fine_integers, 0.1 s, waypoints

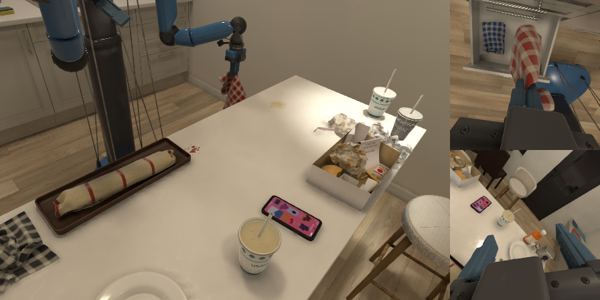R 611 -317 1407, 91 17 -37, 40 -50 77, 94. L 357 401 965, 4 0 -100, -1 -100 0, 6. Base. Camera 1194 -635 1560, -49 61 -63, 73 68 9
61129,-31708,140718,19226,12509,14350,9400,35666,40107,96485,31367,-85,690,559,0,0,0

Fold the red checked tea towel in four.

61129,-31732,140791,19223,12508,14351,9400,35656,40092,96552,31366,-84,691,287,-3,3,-1
